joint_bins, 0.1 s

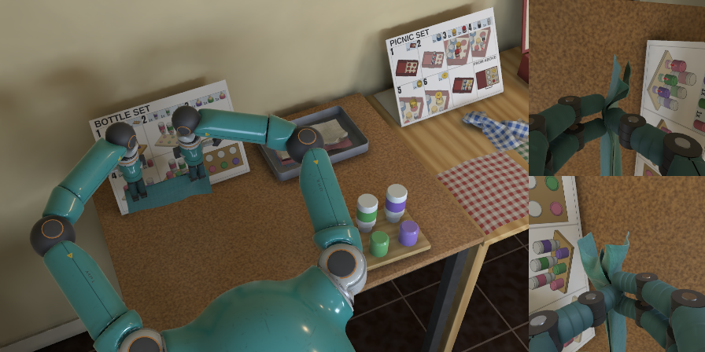R joints 130 46 -78 76 -83 93 61, 607 -66 184, 18 -2 -98, -98 5 -18, 0, tips 0 -5 141, 12 4 144, -12 3 145. L joints 135 50 -89 73 -76 86 48, 625 96 187, 18 -1 -98, 98 -6 18, 0, tips 0 -2 142, 12 -18 145, -12 -15 145. Torso joints 372. Base. Camera -559 194 1405, 63 -26 -73, -43 -90 -6

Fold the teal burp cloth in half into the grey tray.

128 134 128 133 125 126 128 0 128 128 128 128 128 128 128 128 128 129 125 128 128 124 124 132 0 128 128 128 128 128 128 128 128 128 128 128 128 128
